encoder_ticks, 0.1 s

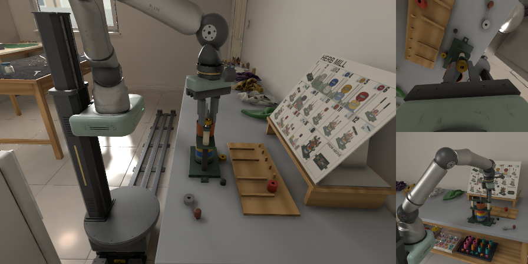R joints 82 37 59 96 -34 67 -135, 435 -342 989, 0 0 -100, -86 -52 0, 27. Torso joints 484. Base. Camera 398 -891 1240, 2 88 -47, 100 -1 3
2979,2473,2718,3137,1660,2811,509,27,484,0,0,2048

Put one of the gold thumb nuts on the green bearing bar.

2969,2466,2699,3143,1669,2796,582,19,484,0,0,2048
